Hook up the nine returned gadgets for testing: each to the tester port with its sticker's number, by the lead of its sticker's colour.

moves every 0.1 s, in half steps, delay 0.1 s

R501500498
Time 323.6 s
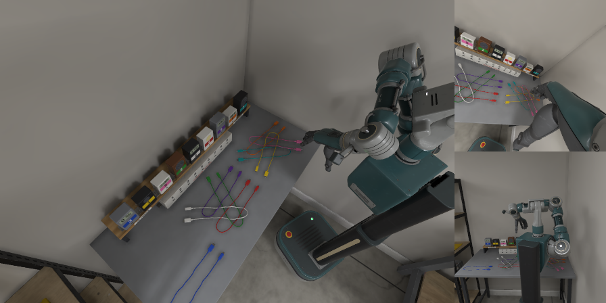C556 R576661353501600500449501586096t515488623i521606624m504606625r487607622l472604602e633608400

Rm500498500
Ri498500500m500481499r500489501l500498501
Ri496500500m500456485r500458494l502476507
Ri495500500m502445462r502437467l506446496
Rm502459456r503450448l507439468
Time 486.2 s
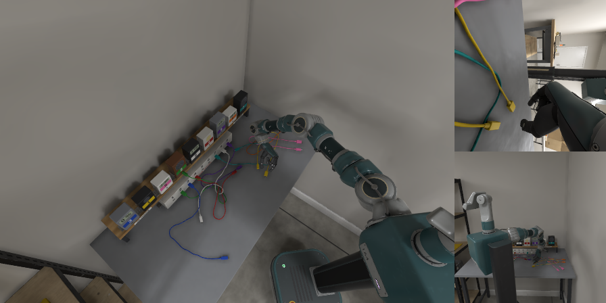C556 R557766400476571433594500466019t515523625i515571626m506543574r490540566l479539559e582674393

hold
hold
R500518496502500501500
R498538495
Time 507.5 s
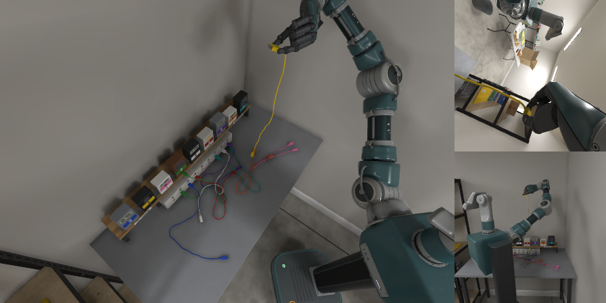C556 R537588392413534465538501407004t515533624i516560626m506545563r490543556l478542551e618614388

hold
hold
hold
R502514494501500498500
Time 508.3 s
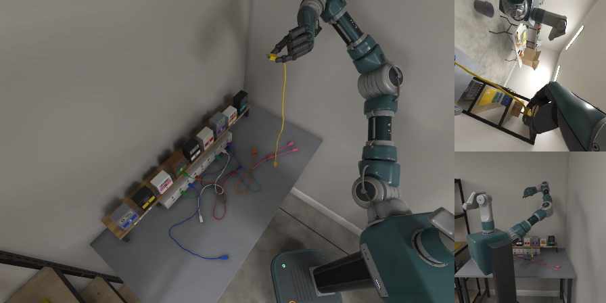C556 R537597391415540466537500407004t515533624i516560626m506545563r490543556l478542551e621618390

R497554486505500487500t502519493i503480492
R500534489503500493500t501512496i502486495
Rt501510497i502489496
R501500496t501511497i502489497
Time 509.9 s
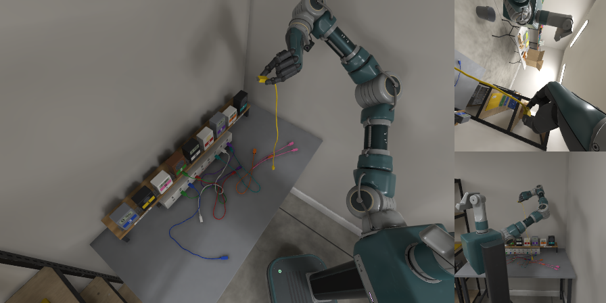C556 R527605378417546469535500406005t515533624i516561626m506545563r490543556l478542551e614620378

B545539489
B549542489
B551544488
B553545488
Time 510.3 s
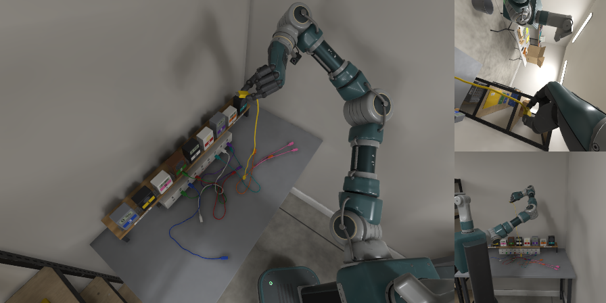C556 R512605362416546472532500405005t515533624i516561626m506545563r490543556l478542551e599620359

B553545488
B552544488
B550543489
B546540490
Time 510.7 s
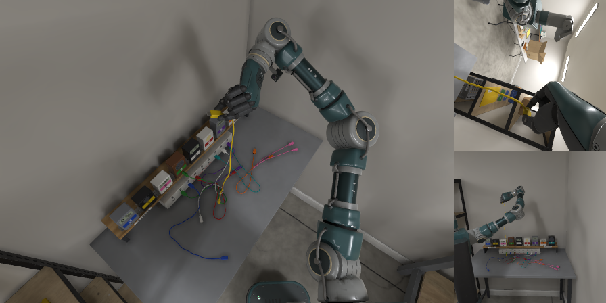C556 R494605345415546475528500404005t515533624i516561626m506545563r490543556l478542551e581620339

B542536490
B536531491
B531526493
B524521495
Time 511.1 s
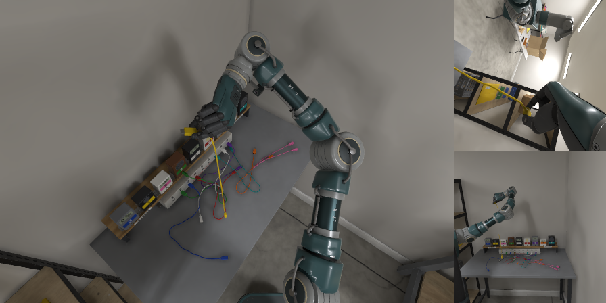C556 R481605333414546477526500403005t515533624i516561626m506545563r490543556l478542551e568620325

B517515496
B509508497
hold
hold
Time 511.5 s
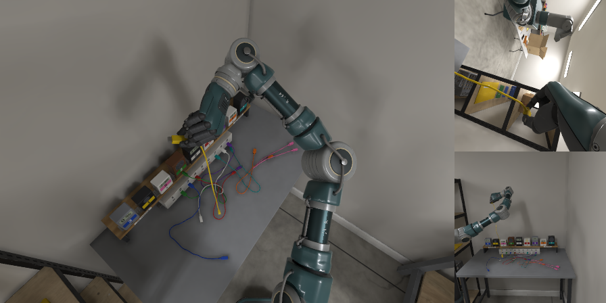C556 R477605330414546478525500403005t515533624i516561626m506545563r490543556l478542551e565620321

hold
hold
hold
hold
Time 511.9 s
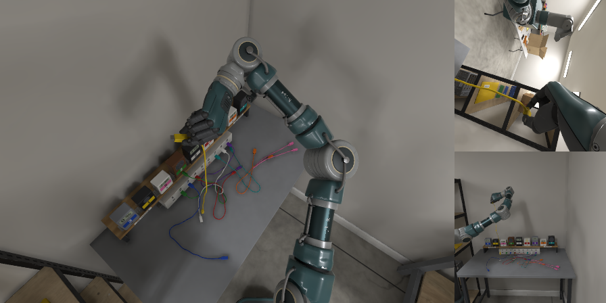C556 R478605330414546478525500403005t515533624i516561626m506545563r490543556l478542551e565620321

hold
hold
hold
hold
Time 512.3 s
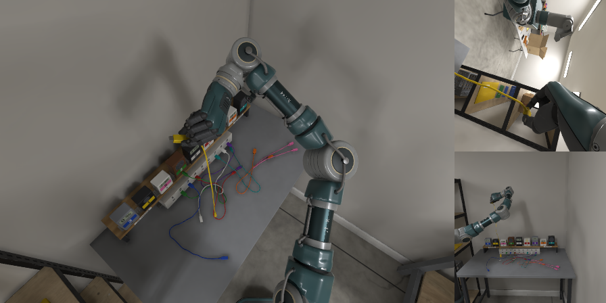C556 R478605330414546478525500403005t515533624i516561626m506545563r490543556l478542551e565620321

hold
hold
R486502486501500498500
R468504477501498496500
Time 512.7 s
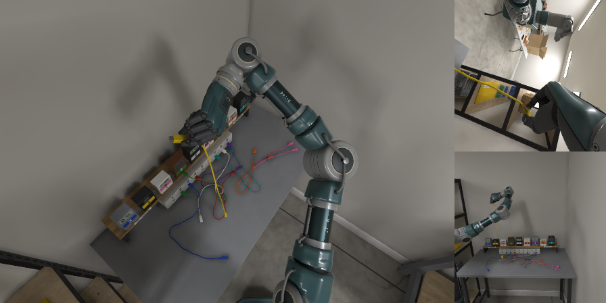C556 R477605329414547478525500403005t515533624i516561626m506545563r490543556l478542551e564620321

R449508467502496494500
R433512458502496494500
R417514450500496494500
R407516441501494492500t502512497i502487496
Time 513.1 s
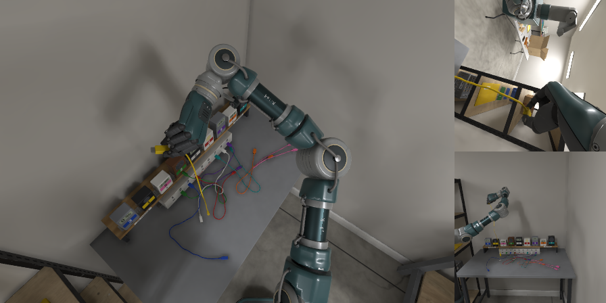C556 R463608321417551476528500404005t515533624i516561626m506545563r490543556l478542551e556615320

R400518438504494491500t502514496i502484495
R397518435504494491500t502517495i503482494
R397516433501496492500t502519493i503481492
R399516434503496493500t502522492i503479491
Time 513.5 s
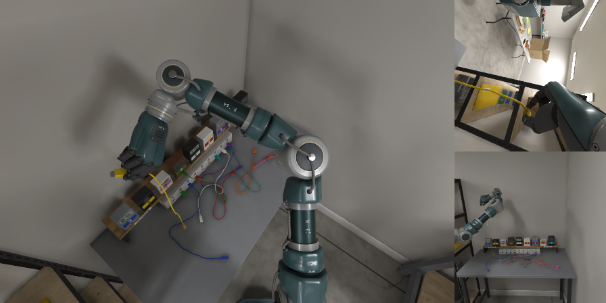C556 R441612308423558473532500405005t515533624i517560626m506545563r490543556l478542551e539607316

R403518435503494493500t502524491i503477490
R407520437503494493500
R419532444502496494500t503523491
R437544453501496496500t503520493i501480492
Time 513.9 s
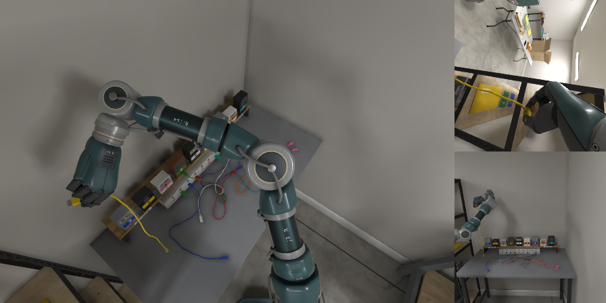C556 R420618295428563472536500407004t513534624i519560626m506545563r490543556l478542551e519603308

R462562470501498498500t505521492i501478490
R485576483t505519494i501480492
R511592489t505517494i500482493
R532602489500502500500t506519493i497480491
